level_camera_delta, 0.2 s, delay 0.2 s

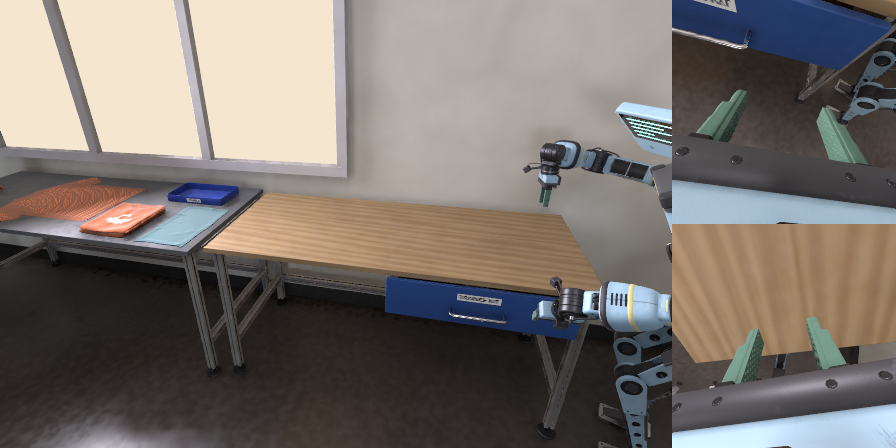R 857 653 1501, -2 99 -10, 25 10 96, 50. L 657 827 968, 17 77 62, 97 0 -26, 80. Base. Camera 1031, -1 44 90, 100 3 0

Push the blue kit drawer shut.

R500500500 L500497499500500500500 B500500500
